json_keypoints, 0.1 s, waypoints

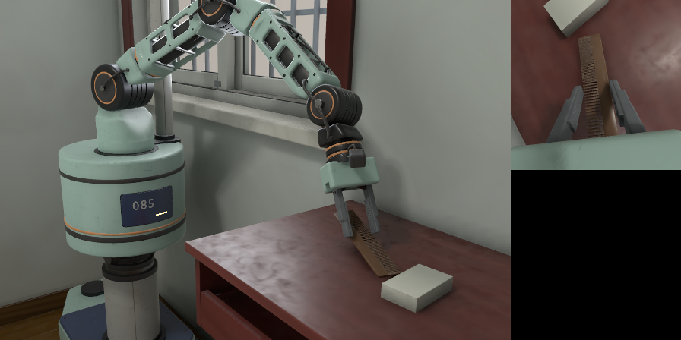R 808 101 31, 48 -13 -87, -35 -93 -5, 38. Camera 1332 -500 350, -78 57 -26, 58 81 1
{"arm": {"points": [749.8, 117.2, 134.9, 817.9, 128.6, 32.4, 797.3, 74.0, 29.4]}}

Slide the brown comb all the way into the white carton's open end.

{"arm": {"points": [776.0, 199.0, 119.9, 844.1, 198.0, 18.1, 820.0, 155.0, 14.3]}}
